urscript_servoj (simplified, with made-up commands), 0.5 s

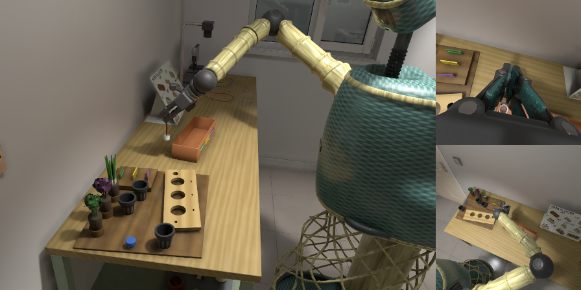R joints 121 34 55 115 59 55 90, 815 -72 204, 68 5 -73, 8 -100 0, 4. Torso joints 657. Base. Camera 349 1071 735, 18 -87 -47, -97 -24 8
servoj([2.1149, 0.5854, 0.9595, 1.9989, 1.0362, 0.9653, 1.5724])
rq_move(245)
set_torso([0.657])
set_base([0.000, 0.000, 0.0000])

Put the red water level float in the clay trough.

servoj([2.1328, 0.6592, 0.9343, 2.1147, 0.9758, 0.9924, 1.6192])
rq_move(251)
set_base([0.000, 0.000, 0.0002])
